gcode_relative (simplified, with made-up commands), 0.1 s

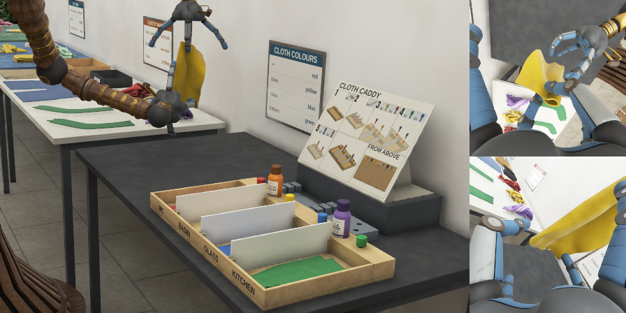R 682 9 1022, 56 83 0, 83 -56 0, 100, tips 0 -60 179, 141 0 160, 0 60 179, -139 0 161. L 739 14 1214, 0 0 -100, -46 -89 0, 0, tips 0 4 175, 140 0 161, -1 -15 178, -139 0 161. Base. Camera -271 -2202 1521, 46 84 -29, 88 -48 3

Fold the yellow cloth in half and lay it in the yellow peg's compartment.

T1 G91 G1 X2.4 Y4.1 Z-0.2 A0.0 B0.0 C0.0 S99.5
